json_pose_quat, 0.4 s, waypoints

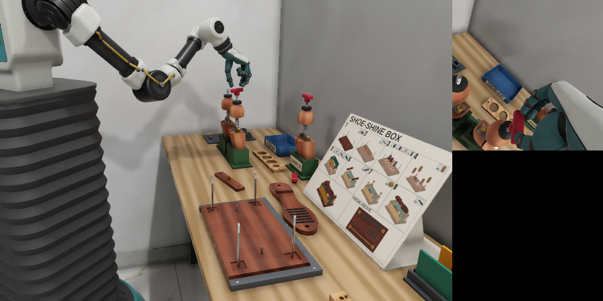R 574 -386 322, -1 0 -100, 84 -55 -1, 28, tips 15 25 124, 24 68 125, 6 68 125, -10 40 66, -22 39 59. Base. Camera -636 -1089 536, 80 50 -33, 53 -85 -1
{"arm": {"position": [0.574, -0.386, 0.322], "rotation": [0.001, -0.879, -0.477, 0.003], "gripper": 0.028, "thumb": [0.015, 0.025, 0.124], "index": [0.024, 0.068, 0.125], "middle": [0.006, 0.068, 0.125], "ring": [-0.010, 0.040, 0.066], "little": [-0.022, 0.039, 0.059]}, "base": [0.000, 0.000, 0.000]}

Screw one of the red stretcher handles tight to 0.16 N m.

{"arm": {"rotation": [0.001, -0.589, -0.808, 0.001], "middle": [0.006, 0.069, 0.125], "ring": [-0.010, 0.041, 0.065], "little": [-0.021, 0.039, 0.059]}}
